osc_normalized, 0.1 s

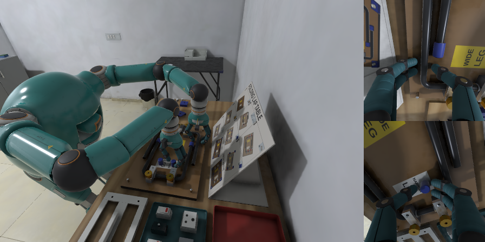R 543 -85 42, 0 0 -100, 92 -38 0, 27, tips 0 -23 145, 12 22 147, -12 22 146. L 623 75 33, -1 0 -100, -100 2 1, 28, tips 0 23 146, 12 -22 146, -12 -22 146. Base. Camera 694 -573 563, -18 82 -55, 98 19 -4

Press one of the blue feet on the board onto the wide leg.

[0.000, 0.000, 0.000, 0.000, 0.000, 0.000, 0.57, 0.000, 0.000, 0.000, 0.000, 0.000, 0.000, 0.000, 0.000, 0.000, 0.000, 0.000, 0.000, 0.000, 0.000, 0.000, 0.56, 0.000, 0.000, 0.000, 0.000, 0.000, 0.000, 0.000, 0.000, 0.000, 0.000, 0.000, 0.000]
